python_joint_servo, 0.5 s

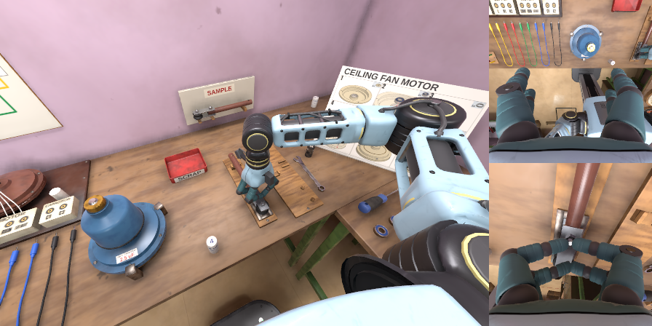R joints 92 57 -100 120 91 -86 138, 389 -202 41, -9 -2 -100, 24 -97 0, 3, tips 19 -10 108, 19 10 109, -19 5 107, -19 -5 107. L joints 161 30 -130 70 -38 115 -61, 412 241 459, 0 0 -100, 0 -100 0, 112, tips 19 66 131, 19 -66 131, -19 -66 131, -19 66 131. Torso joints 616. Base. Head -25 47. Camera 125 -34 515, 62 -29 -73, -42 -91 0
right.servo_j([1.604, 0.999, -1.745, 2.088, 1.580, -1.494, 2.412])
right.gripper.move(0.003)
right.move_thumb(0.019, -0.010, 0.108)
right.move_index(0.019, 0.010, 0.109)
right.move_middle(-0.019, 0.005, 0.107)
right.move_ring(-0.019, -0.005, 0.107)
left.servo_j([2.804, 0.528, -2.271, 1.214, -0.666, 2.010, -1.059])
left.gripper.move(0.112)
left.move_thumb(0.019, 0.066, 0.131)
left.move_index(0.019, -0.066, 0.131)
left.move_middle(-0.019, -0.066, 0.131)
left.move_ring(-0.019, 0.066, 0.131)
torso.move(0.616)
base.move(0.000, 0.000, 0.000)
head.move(-0.436, 0.821)

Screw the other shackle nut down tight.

right.servo_j([1.596, 0.997, -1.739, 2.088, 1.586, -1.489, 2.576])
right.gripper.move(0.000)
right.move_thumb(0.019, -0.009, 0.107)
right.move_index(0.019, 0.008, 0.107)
right.move_middle(-0.019, 0.004, 0.106)
right.move_ring(-0.019, -0.004, 0.106)
left.servo_j([2.805, 0.528, -2.271, 1.215, -0.666, 2.009, -1.059])
